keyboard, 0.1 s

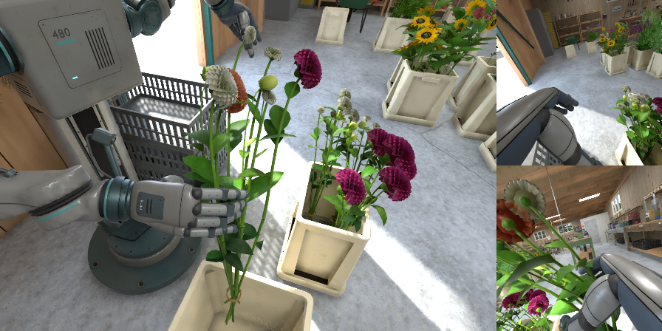R -40 315 276, 64 49 59, 76 -30 -58, 76, tips 15 4 122, 21 97 121, 4 93 123, -12 91 119, -28 104 96. L 22 228 742, 44 90 -8, -18 0 -98, 93, tips 15 10 122, 21 -103 119, 4 -105 123, -13 -106 119, -28 -102 98. Camera 1146, 2 68 73, 100 -2 0

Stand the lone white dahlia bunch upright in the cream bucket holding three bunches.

R> d9 r19 w7 x15
